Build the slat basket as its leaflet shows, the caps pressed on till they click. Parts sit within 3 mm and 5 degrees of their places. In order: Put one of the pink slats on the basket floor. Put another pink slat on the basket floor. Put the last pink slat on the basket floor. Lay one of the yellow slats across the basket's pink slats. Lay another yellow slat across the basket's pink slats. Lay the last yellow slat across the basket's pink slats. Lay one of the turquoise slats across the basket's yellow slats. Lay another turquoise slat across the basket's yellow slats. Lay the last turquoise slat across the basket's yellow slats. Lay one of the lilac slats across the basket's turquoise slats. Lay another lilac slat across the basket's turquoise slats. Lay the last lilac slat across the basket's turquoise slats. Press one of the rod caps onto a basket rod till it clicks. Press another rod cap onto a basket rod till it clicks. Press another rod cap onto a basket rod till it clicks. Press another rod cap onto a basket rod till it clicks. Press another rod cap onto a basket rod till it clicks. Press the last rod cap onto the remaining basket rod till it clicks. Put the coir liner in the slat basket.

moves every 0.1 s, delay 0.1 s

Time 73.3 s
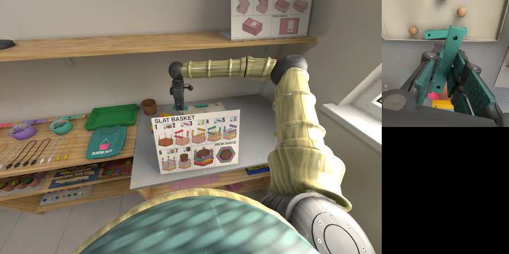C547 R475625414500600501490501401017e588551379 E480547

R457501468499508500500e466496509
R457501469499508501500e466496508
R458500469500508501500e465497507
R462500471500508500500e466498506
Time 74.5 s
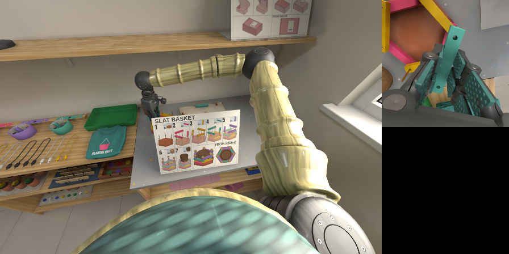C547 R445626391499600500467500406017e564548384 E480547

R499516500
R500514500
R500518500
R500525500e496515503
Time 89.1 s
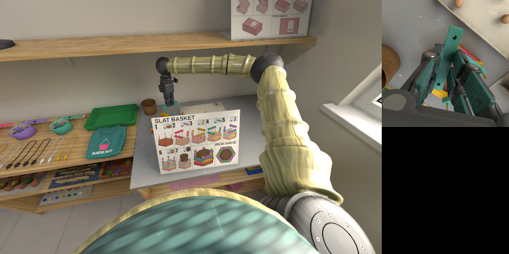C547 R457624425500600500554500416017e570553384 E480547

R452500489500492501500e460501505
R462500492500492501500e468501503
R473500495500493501500e477502502
R486500498500496500500e488503501
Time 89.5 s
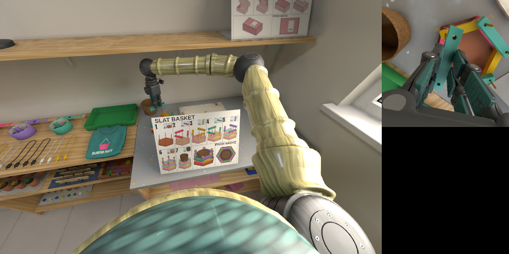C547 R440624421500600500564500423017e555553385 E480547

R496500499500498500500e497500500
Re501500500
hold
R500502499
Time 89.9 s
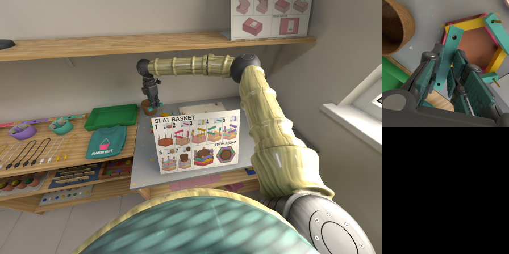C547 R439624421499600500565500424017e554554385 E480547

R499508499
R499515498
R500515499501500500500
R500513499
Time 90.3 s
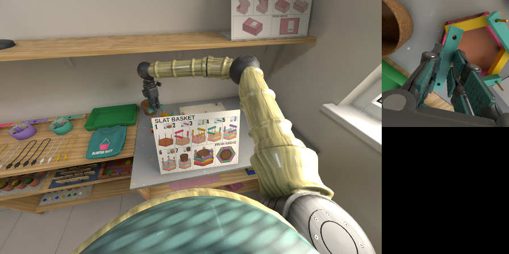C547 R439629421500600500565500424017e554555385 E480547

R500518499e498511502
R500526500e499516502
R500528500e498516502
R500522500
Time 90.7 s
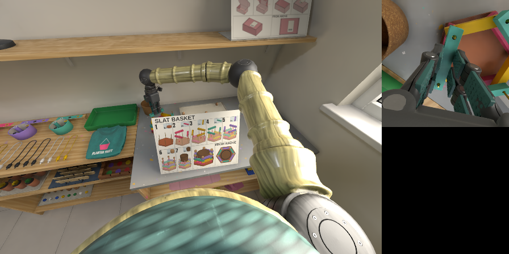C547 R439639421500600500565500424017e553560386 E480547

R499511499
R499503499
hold
hold
R500500500500500500510
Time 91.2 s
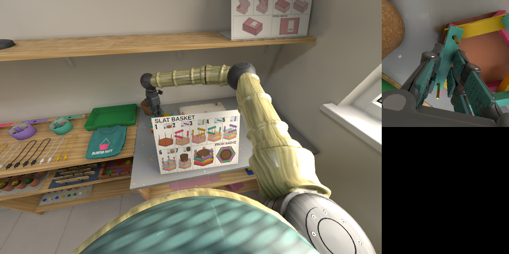C547 R439642421499600501565501424017e553562386 E480547

hold
hold
hold
R500497499
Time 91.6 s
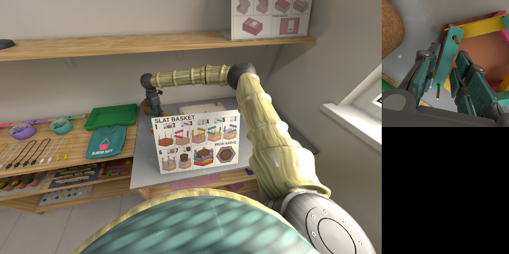C547 R439642421499600501565501424027e553562386 E480547

R500483500
R503469500500499500500e506485498
R516465499500495500500e519484497
R531471498500491500500e532486496
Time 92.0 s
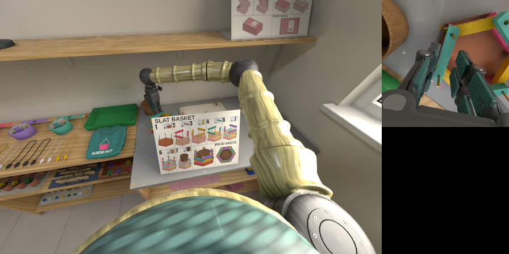C547 R442631421499600501567501426027e557556386 E480547

R545483498499489500500e543493495
R551495497499487500500e550500493
R553502497500487500500e550501491
R554502497500487499500e550503489
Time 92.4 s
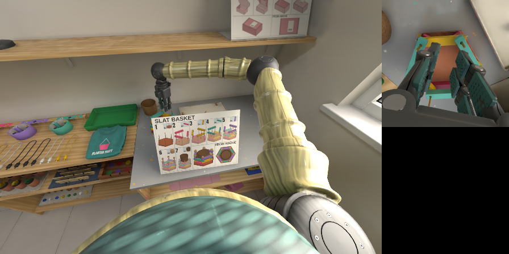C547 R462628419499600501580501439027e577555382 E480547

R554503497499486499500e549504487
R553505497499486500500e548504485
R552511497499487500500e547509484
R551515497500487499500e544509483
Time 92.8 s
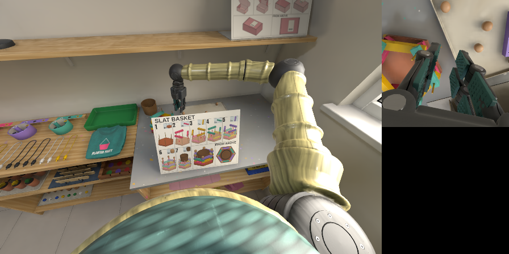C547 R485630419499600500590501457027e598557376 E480547

R550519497500486499500e542512482
R549520497499486499500
R547521497499487500500
R544519497500487500500
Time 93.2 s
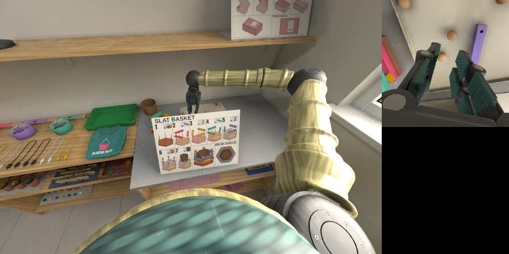C547 R507639417499600500597501476027e616562368 E480547

R535515497500487500500e526509484
R524510498500487499500e519507488
R512505499500492499500e509504494
hold
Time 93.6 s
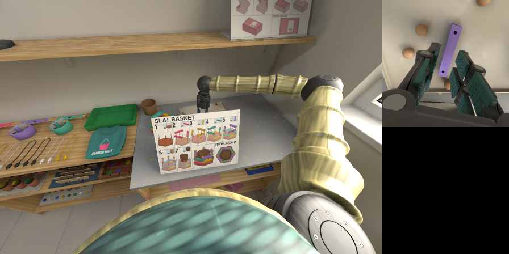C547 R518643417499600500600501493027e624564362 E480547

hold
R499500500
hold
hold
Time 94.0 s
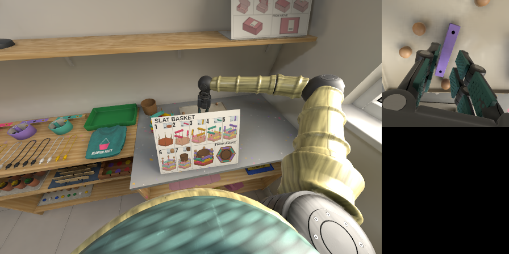C547 R518643417500600500600500493027e624564363 E480547

R500512500
R500524500
R501527500
R500522500e500511501
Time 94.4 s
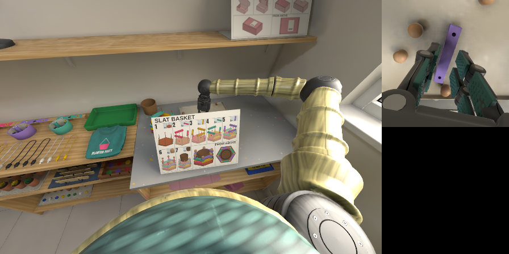C547 R519652417500600500600500493027e623566363 E480547

R500513499e501508500
R500506499
hold
hold
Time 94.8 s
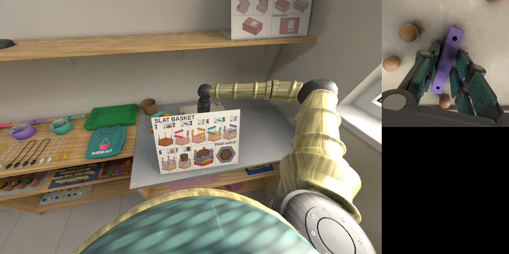C547 R519655417500600500600500493027e623569364 E480547

R499499500500500500473
hold
hold
hold
hold
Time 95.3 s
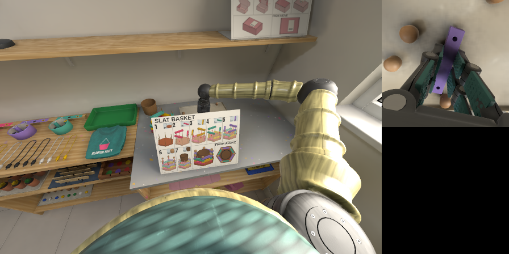C547 R519655417500600500600500493017e623568364 E480547

hold
R499486499
R496471499
R487460498500499500500e496486502
R476459496500497500500e488486507
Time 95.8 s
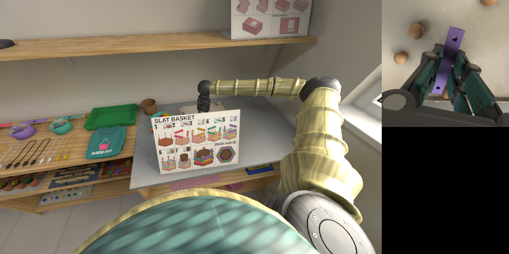C547 R516645417499600500600501493017e623565364 E480547

R466462495500496500500e478486513
R459468494500496500500e472486516
R456472494500497500500e468485517
R454475493500496500500e466487517
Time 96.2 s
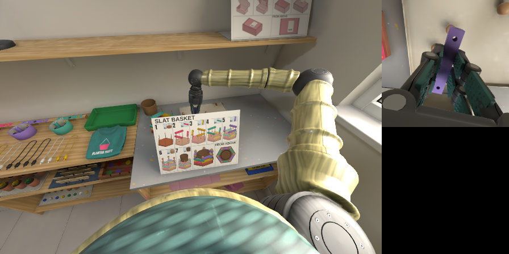C547 R500631414499600500600501499017e612559370 E480547

R452482493500496500500e461490518
R449489493500496500500e458492518
R448495493500496500500e457495517
R448498492500496500500e456498516
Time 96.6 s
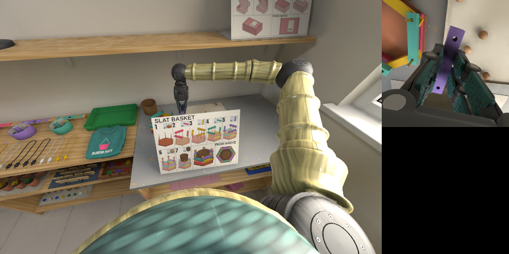C547 R479625411500600500600500505017e594555377 E480547

R448500492500497501500e456498514
R448501492501496501500e456499512
R448501492501496500500e453500511
R448501493500496500500e453500509
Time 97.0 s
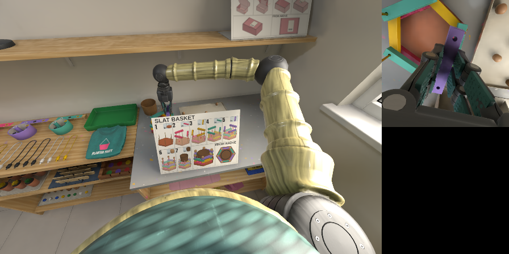C547 R456626408500600500599500511017e574554383 E480547

R449500493500496501500e454500507
R453500493501496501500e457501505
R463500494501496500500e465502503
R474500496500497500500
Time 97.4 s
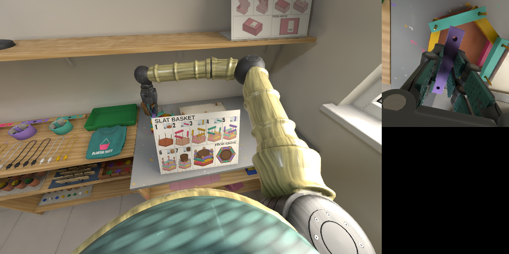C547 R437626405500600500599500517017e555555385 E480547

R487500498500498501500
hold
hold
hold
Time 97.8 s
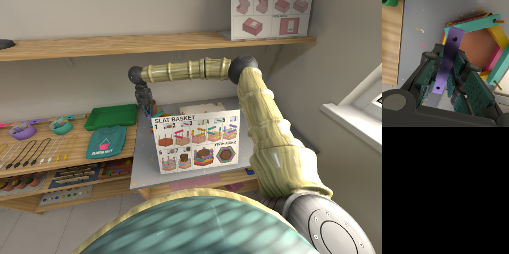C547 R433626405499600500598501518017e552555386 E480547

R499509499
R500516499
R500517500
R500513500
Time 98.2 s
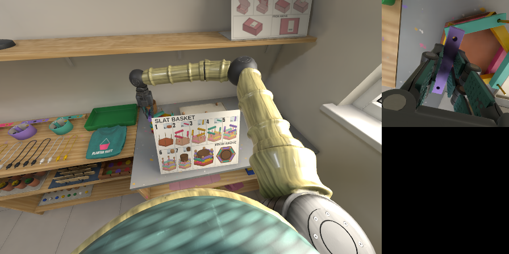C547 R433631404499600500598501518017e552557386 E480547

R500513499e499508501
R500516499e500510501
R500516500e499509501
R500513500e499508501
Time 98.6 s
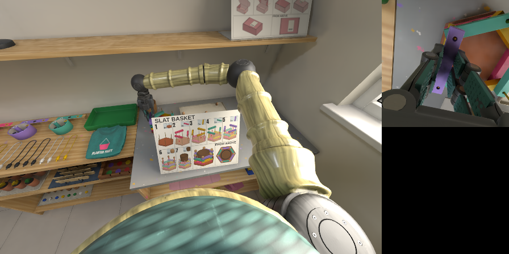C547 R433637404499600500598501518017e551560386 E480547

R499507500
hold
hold
R500500500500500500510
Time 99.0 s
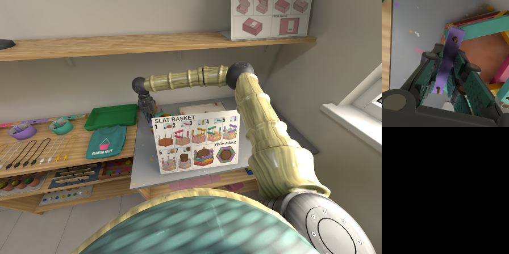C547 R433639404499600500598501518017e551561386 E480547

hold
hold
hold
R500497499
R501483500
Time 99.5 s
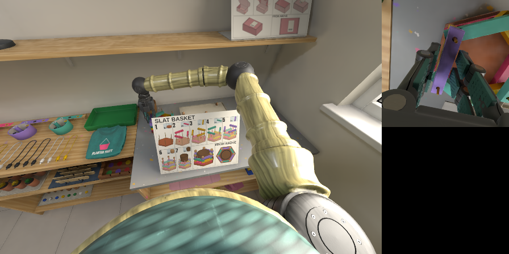C547 R433639404499600500598501518027e551561386 E480547

R506469501e508484498
R522470503500501500500e524485497
R540480505500502500500e540491496
R552491508500502500500e551496494
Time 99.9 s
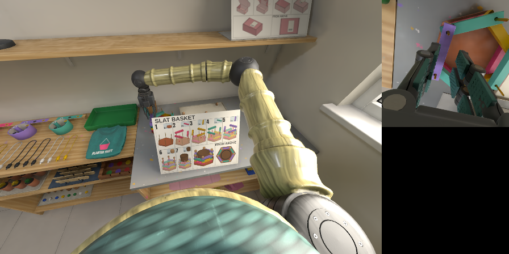C547 R440629405499600500598501517027e561555385 E480547

R556498508500502500500e551501493
R555501507e550502491
R555501507499502499500e551500488
R556502507e550502486
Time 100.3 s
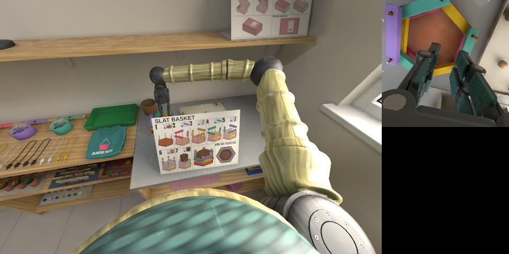C547 R463628409499600501599501515027e583556381 E480547

R555502508500502500500e547505485
R555504508500502500500e546504483
R554506507e543504482
R554508507499501499500e544506480
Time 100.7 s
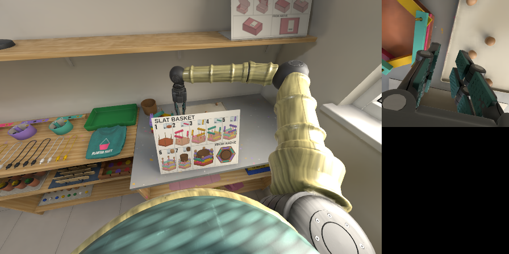C547 R487629412499600501599501512027e604557373 E480547

R554509507500502499500e542510479
R554510508500502499500
R554510507500502499500
R554510507500502500500e537507475
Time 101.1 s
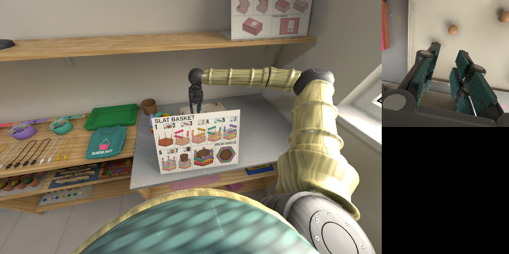C547 R511633416499600500600501510027e622561364 E480547

R554509507500502500500e536509474
R554509508e532510475
R553510508500502499500e530509475
R554510507e530508473
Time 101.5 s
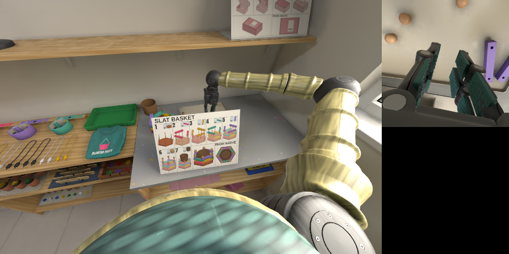C547 R534638419499600500600501507027e637565352 E480547

R553509507500502500500e528508473
R553509507500502500500
R549509507500502499500
R538507505500502499500
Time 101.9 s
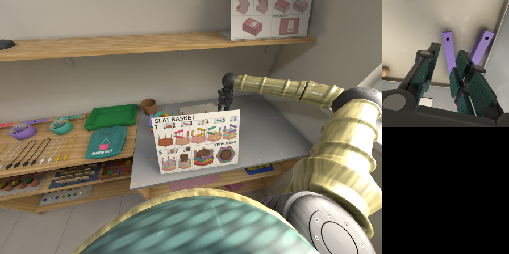C547 R558642423499600500600501504027e648568341 E480547

R527505504
R514502502
hold
hold
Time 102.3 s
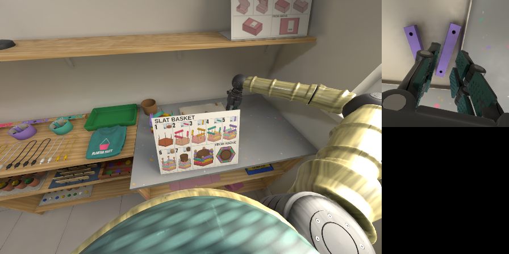C547 R568644424499600500600501503027e651568338 E480547

hold
hold
R499509500
R499518501
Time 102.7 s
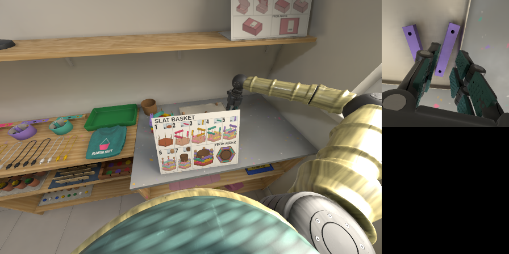C547 R568644424500600500600500503027e650569338 E480547

R500521501
R500518500
R499510499e500507501
R499503499e501506499
